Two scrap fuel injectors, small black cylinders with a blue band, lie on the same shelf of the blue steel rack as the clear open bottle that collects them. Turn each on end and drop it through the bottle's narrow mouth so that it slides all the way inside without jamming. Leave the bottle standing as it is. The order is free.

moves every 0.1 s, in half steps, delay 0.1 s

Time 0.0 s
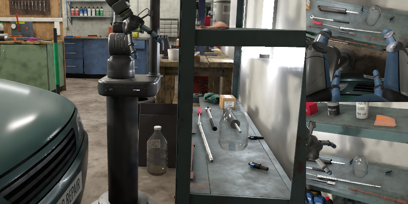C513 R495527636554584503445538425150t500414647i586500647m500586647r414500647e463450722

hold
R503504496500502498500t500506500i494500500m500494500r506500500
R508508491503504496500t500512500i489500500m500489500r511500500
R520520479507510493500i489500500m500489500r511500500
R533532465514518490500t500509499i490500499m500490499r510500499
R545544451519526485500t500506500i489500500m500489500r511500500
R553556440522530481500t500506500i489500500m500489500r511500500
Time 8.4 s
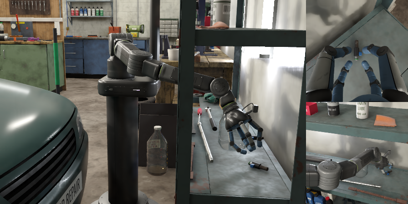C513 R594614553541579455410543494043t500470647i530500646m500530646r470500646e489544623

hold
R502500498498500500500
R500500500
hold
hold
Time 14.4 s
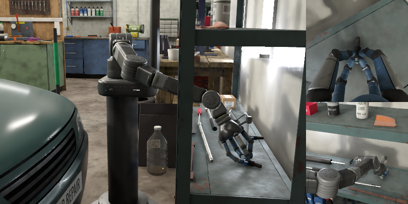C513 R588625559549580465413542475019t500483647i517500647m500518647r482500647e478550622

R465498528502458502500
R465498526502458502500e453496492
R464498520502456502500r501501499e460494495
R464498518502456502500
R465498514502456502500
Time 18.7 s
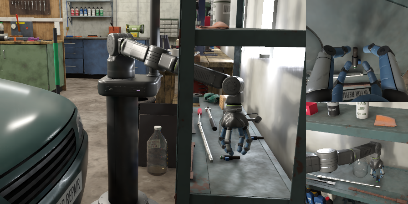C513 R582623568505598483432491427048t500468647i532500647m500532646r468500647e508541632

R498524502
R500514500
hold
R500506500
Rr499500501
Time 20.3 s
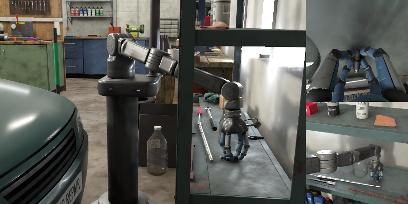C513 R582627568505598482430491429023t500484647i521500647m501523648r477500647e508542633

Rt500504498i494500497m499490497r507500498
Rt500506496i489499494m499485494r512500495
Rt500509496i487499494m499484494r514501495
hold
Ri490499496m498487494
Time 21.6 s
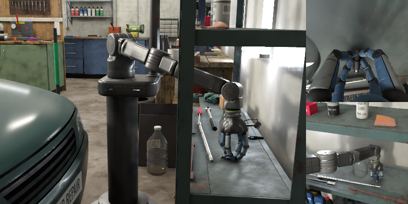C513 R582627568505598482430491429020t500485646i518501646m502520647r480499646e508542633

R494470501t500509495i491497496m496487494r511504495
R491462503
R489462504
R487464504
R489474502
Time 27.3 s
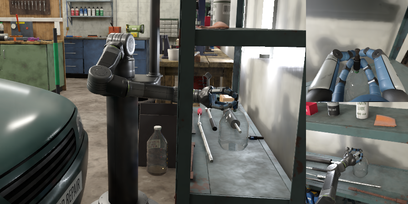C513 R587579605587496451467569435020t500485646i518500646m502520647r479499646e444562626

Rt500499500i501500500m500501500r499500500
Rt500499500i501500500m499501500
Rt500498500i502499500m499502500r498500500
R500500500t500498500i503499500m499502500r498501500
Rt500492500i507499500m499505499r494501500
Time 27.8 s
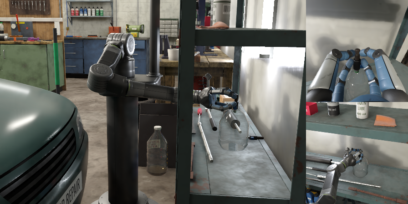C513 R587579605587496451467569435025t500482646i519501646m502523647r477499646e444561626

Rt500492500m499505499r494501500
Rt500494500i504500500m499502499r496500500
Rm499500500r499500500
Rr502500500
hold
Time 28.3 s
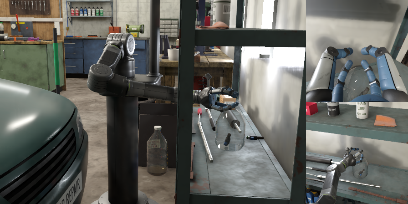C513 R587579605587496451467569435036t500475647i525500646m501526646r472500646e444561626

hold
hold
R500498500e503488494
R500494500e506478489
R500486500e507468485
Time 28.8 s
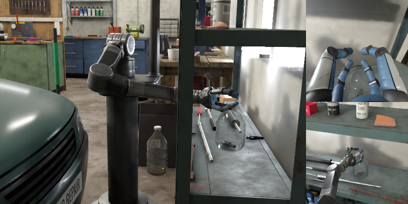C513 R587579605587496451467569435035t500475647i525500646m500526647r474500646e444559625

R500480502e507462483
R501474504500502502500e509458483
R502474511502502502500t500497500i504500500m500503500r497500500e513456482
R504476525503506507500t500493500i507500500m500506500r494500500
R507482542504510511500
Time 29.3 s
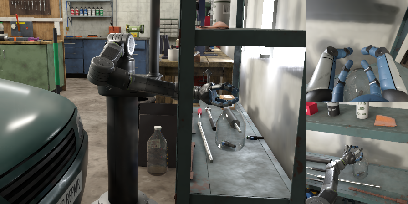C513 R587574607587498450465569436040t500472647i528500646m500528646r472500646e447551622

R515490564505514517500
R524498581502516523500
R537506602499520530500
R547510614494522535500
R555514615489520539500
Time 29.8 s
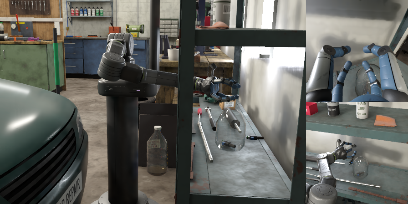C513 R593574624579512440447561442048t500468647i532500646m500532647r468500646e464547619

R558516608487516540500
R555518591486508542500
R550520574486502544500
R540520550490494545500
R533522532494490546500
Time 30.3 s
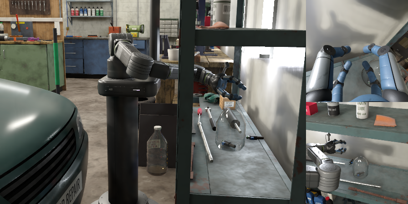C513 R603578642570528434428536440048t500468647i532500646m500532647r468500646e491546625

R523522516496484546500
R519526507498482546500e516470501
R516526503500480547500e510470500
R516526501502478547500e512472500
R518526501502478547500
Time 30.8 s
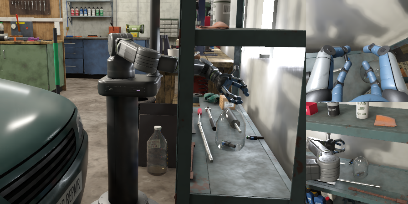C513 R607584645564550441429510430048t500468647i532500646m500532647r468500646e496539625

R518526501502478547500
R518526501502480547500
R518526501502480547500
R518526501502478547500e536478517
R516528501500478547500e537484521
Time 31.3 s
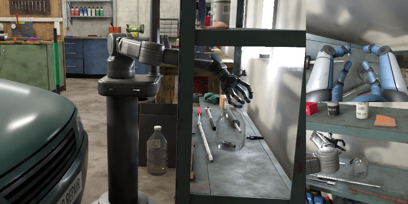C513 R611591645552570451441487420048t500468647i532500646m500532647r468500646e502533628

R517528497500476545500e535488520
R517528495501474543500e535490520
R518528489501470539500
R519530487502466535500
R520534481503462529500
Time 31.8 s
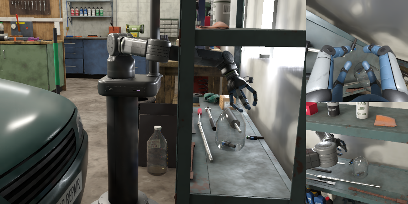C513 R614597644537583459464472411048t500468647i532500646m500532647r468500646e509531632

R519534475504458525500
R519536473504456523500
R517536471504454521500
R519536471506452521500e509522508
R518536469506452521500
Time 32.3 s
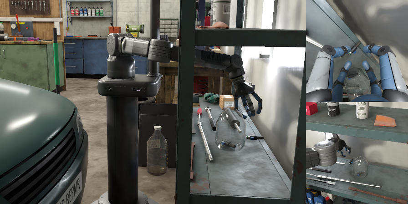C513 R618605639532591473499471404048t500468647i532500646m500532647r468500646e510532633

R519534471506452521500
R519536471504454521500
R519536471504454521500
R519536471505454519500
R519534473505454519500
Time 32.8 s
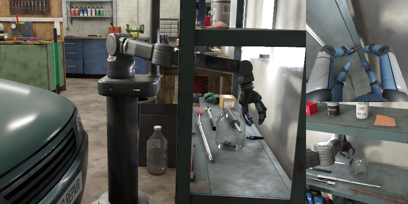C513 R622612633525596486535478409048t500468647i532500646m500532647r468500646e516537638

R519530475505458517500
R514526478503464515500
R511522482502472513500
R508514487501480508500
R505510493501486506500
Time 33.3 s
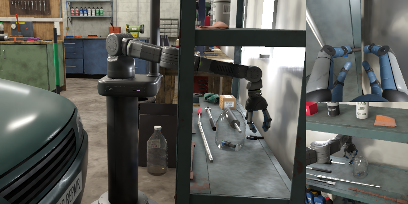C513 R625618629517598494558485420048t500468647i532500646m500532647r468500646e526540649

hold
hold
hold
hold
R500504498
R500508498
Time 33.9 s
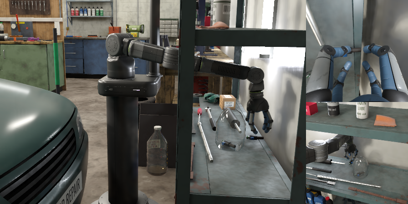C513 R625619629515599495561486422048t500468647i532500646m500532647r468500646e527541651

R500516500
R500522500
R502530500502500498500
R502536500
R502536500
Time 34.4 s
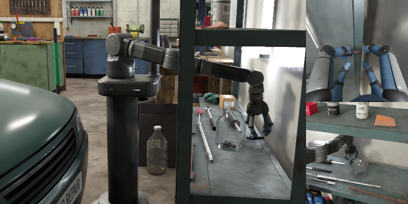C513 R625623628516599496561487422048t500468647i532500646m500532647r468500646e528543654

R500530502
R500520500
R500512500
R502510500500498500500
Rt500502500i498500500m500497500r502500500
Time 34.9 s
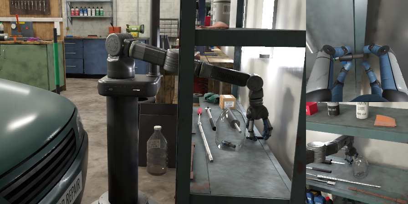C513 R625627629516599496561487422048t500468646i532500646m500532647r468500646e530545656

Rt500503500i496500500m500495500r504500500
R500508500t500503501
Rt500503501i496500500m500495500r504500500
Rt500503501i496500500m500495500r504500500
Rt500503500i496500500m500495500
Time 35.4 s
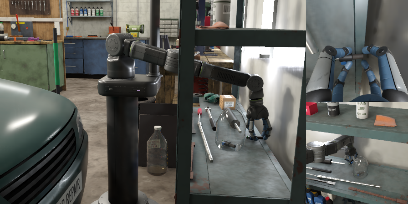C513 R625627629516599497561488422037t500473646i528500646m500526647r473500646e530545657

Rt500504500i496500500m500495500r504500500
Ri496500501m500495500r504500501
Rt500503501i496500500m500495500
Rt500498501i495500500m500494500r504500500
Ri494500500m500494500r501500500
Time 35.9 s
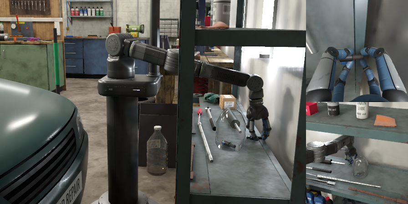C513 R625627629516599496561487422028t500476646i522500647m500520647r477500647e530545657

Ri495500500m500500499
Ri495500500
Rt500502499i497500498m500494497r504500498
Rt500505498i493500496m500488496r509500496
Rt500508497i489500494m500484494r514500494
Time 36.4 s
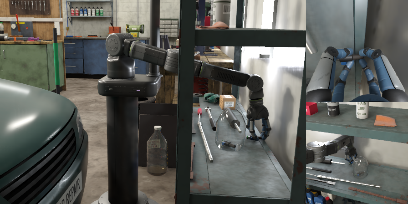C513 R625627629516599496561487422025t500476645i518500646m500517646r478500646e530545657

hold
Ri489502495
Rm501489495r511498496
hold
hold
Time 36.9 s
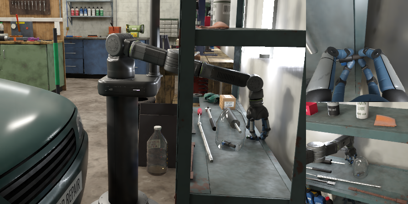C513 R625627629516599496561487422022t500477645i517499646m500515646r480501646e530545657

R498502500
R498498500
R496490499500502498500
R494480499501502496500i489503495r511497495
R490466500500502490500t500504499i493503497m502493497r507497497
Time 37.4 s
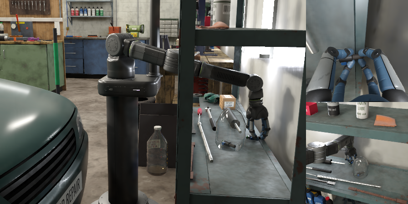C513 R625626629517598496561487422022t500477646i517499646m500515646r480501646e528545653

R484456499497502485500i493504497
R476446500494504477500t500505498e410478401
R471440503495506471500t500507497i491504496m502491496r509497496
R465432504494506464500t500508497i490503495m502490495r510497495
R462430506493506458500i489503495m502489495r511497495
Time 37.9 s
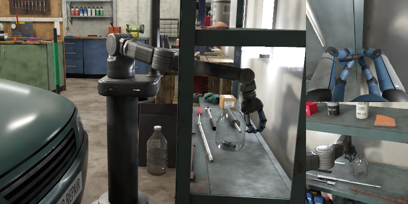C513 R621615629533594492555474420023t500477646i517499646m500515646r480500646e510540634

R460430505492508456500
R460430505492508454500r511496495e384490443
R459428505492508454500e388498454
R458428499490510454500e389510464
R455424492490512454500e391516472
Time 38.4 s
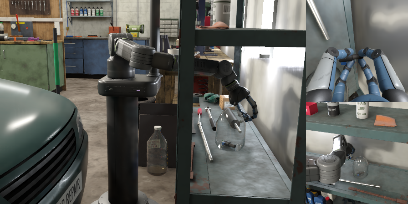C513 R613600628561578483538453420022t500477646i517499646m500515646r480500646e486537621

R452422483490512454500e394526481
R448418472490514455500e392536489
R445416464490516455500e397544498
R443412457490520455500i490504495m503490495r511496495e402534501
R441412453489522457500e408522504
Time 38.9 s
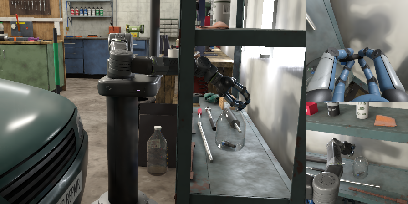C513 R603582622580553471511440421022t500477646i517499646m500515646r480500646e464544619

R439418453487520457500e413510507
R439428453485520457500e417510510
R437446456483516456500e418520516
R436464460483514458500e423534523
R439486465481512460500e427554532
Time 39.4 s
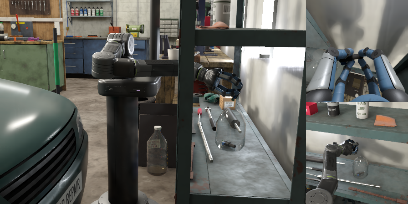C513 R590567612587523456481434428022t500477646i517499646m500515646r480500646e446547621

R447500466478510462500e440570538
R462514473478506466500e456576539
R474520473479504470500t500508496m504490495r511495495e475570536
R491520480482502474500t500507497i492504496m504492497r509494496e493556527
R501516482487502481500t500505498i494504497m504494498r507495497e505540517
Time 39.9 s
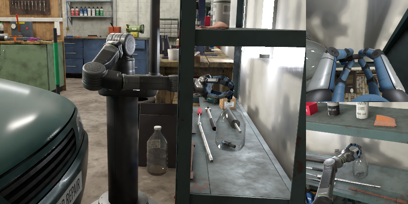C513 R582568606587495450461432439022t500477646i517499646m500515646r480500646e437561628

R508510489492502486500m504494497e513520504
R510506492495500493500e515504497
R507502495497500495500e511496494
hold
hold
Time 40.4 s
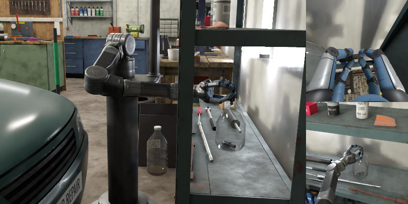C513 R584570604586487450456432441023t500477646i517499646m500516646r480500646e440563628

hold
R500502500e503492496
R500506500498500502500e505486493
R500512500e508482489
R500518500495502503500e510482490
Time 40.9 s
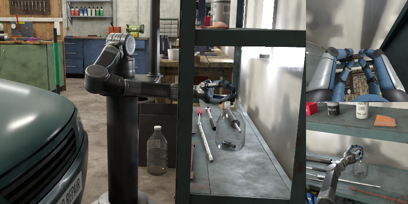C513 R584570604586487450456431442023t500477646i517499646m500516646r480500646e440561627

R502522502e512484490
R502524502e512486490
R500526500e512486492
R500526500e512486492
R500524500e512486492
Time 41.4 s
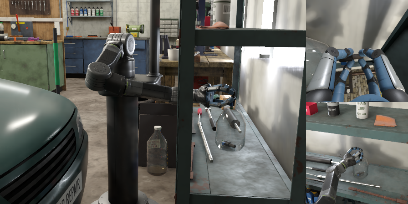C513 R584575604586487450457430443023t500477646i517499646m500516646r480500646e442558625

R500520500e512486492
R500516498e512482490
Rt500505498i495503498m503495498r505497498e510480490
Rt500502499i498501499m501498499r502499499
R500502500t500499500i501500500m500501500r499500500
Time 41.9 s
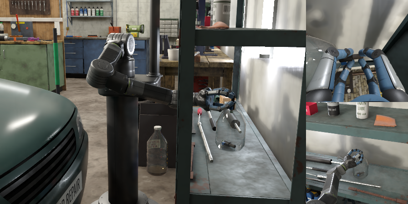C513 R584578604586487450457430443023t500477646i518499646m500516647r479500646e445555623

Rt500498500i501500500m500501500r499500500
Rt500498500i502501500m500502500r498499500
Rt500498500i503501500m501503500r498499500
Rt500497500i503501500m501503500r497499500
Rt500498500i504500500m500504500
